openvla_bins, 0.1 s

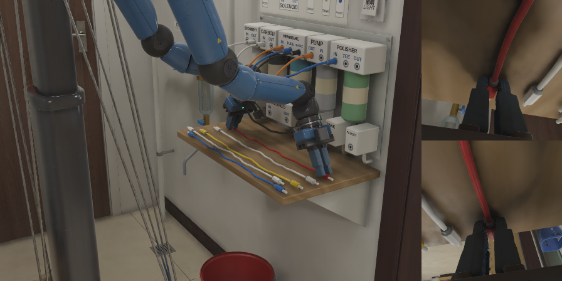R 308 84 1426, 25 96 -12, 88 -18 45, 13. L 74 -55 1822, -23 67 71, -87 18 -46, 13. Base. Camera 590, -2 -94 -34

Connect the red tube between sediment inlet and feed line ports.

128 123 126 128 128 128 1 128 123 126 128 128 128 1 128 128 128
